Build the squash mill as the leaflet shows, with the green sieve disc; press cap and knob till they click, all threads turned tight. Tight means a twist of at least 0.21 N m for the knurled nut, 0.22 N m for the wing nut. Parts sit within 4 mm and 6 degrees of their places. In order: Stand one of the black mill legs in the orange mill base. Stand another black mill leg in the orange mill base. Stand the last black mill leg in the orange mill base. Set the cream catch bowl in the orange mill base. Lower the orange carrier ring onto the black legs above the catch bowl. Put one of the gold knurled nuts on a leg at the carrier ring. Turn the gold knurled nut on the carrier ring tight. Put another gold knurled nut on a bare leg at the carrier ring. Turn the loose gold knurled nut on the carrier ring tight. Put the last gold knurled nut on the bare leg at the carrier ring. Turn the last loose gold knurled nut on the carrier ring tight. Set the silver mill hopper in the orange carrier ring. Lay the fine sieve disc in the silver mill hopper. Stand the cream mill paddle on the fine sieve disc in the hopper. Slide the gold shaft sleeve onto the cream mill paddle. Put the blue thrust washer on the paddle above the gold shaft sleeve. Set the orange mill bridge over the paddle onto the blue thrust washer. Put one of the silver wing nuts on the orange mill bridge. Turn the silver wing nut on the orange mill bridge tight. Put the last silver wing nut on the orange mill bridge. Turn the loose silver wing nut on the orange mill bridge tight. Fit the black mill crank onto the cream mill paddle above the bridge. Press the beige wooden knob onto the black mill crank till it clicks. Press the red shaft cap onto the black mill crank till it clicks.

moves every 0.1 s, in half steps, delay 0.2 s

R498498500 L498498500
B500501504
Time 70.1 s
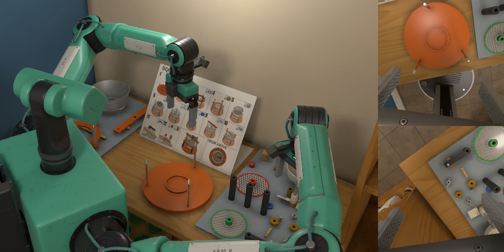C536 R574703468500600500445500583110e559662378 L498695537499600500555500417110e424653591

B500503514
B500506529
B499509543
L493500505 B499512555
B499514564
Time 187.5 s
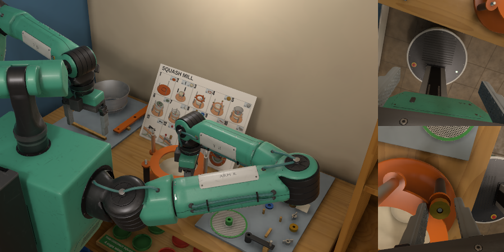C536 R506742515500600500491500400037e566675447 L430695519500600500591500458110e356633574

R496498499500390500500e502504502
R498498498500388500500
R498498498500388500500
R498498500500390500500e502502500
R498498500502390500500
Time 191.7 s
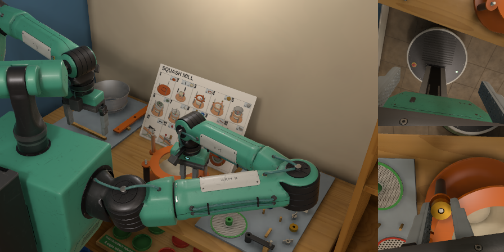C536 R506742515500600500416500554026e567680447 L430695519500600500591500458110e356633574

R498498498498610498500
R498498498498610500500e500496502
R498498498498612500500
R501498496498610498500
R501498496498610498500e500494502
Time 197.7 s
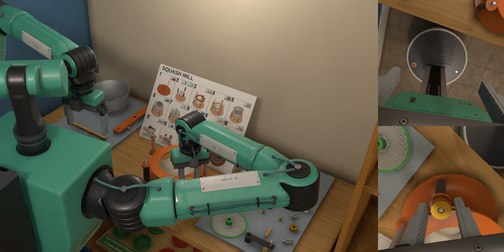C536 R506742515501600500408500462037e567680447 L430695519500600500591500458110e356633574

R498498498500496500500
R498498498500500500463
hold
hold
hold
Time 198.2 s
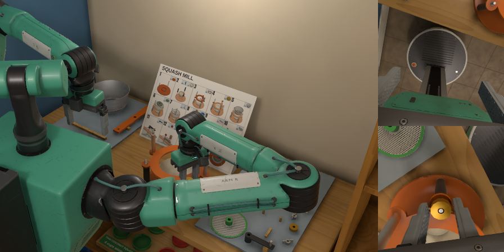C536 R506742515500600500417500444027e567681447 L430695519500600500591500458110e356633574

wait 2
R496498499500544500500e500492502
R496498499500588500500
R496498499500608500500
R496498499500610500500e500496500
R498498500500608500500
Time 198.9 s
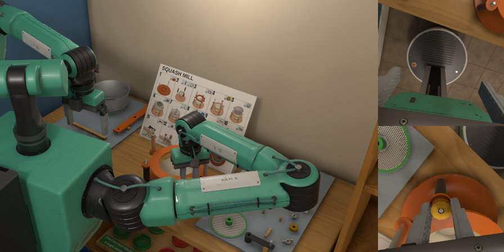C536 R506742515500600500402500480027e567680447 L430695519500600500591500458110e356633575

R498498500500610500500
R498498500498612500500e499494504
R498498500498610500500
R500498498498612498500
R500498498500610498500e498496502
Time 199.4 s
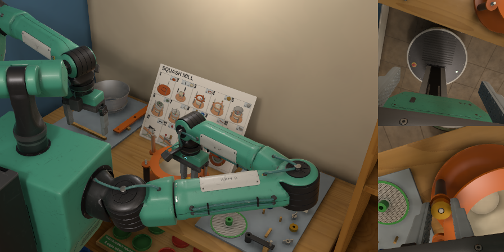C536 R506742515500600500429500570027e567679447 L430695519500600500591500458110e356633574

R500498498498610498500
R500498498498608498500
R500498498498610498500e499494506
R501498496498610498500
R501498496498608500500
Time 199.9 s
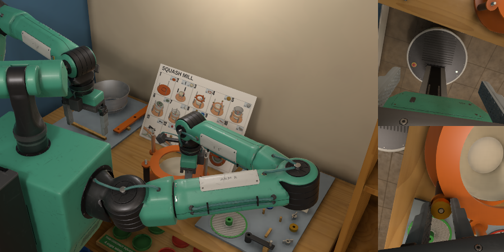C536 R505742516499600500519500598027e567679447 L430695519500600500591500458110e356633574

R501498496498610500500e500494500
R499498496498610500500
R499496494498610500500
R499496494498610500500e497494504
R499496494496610499500
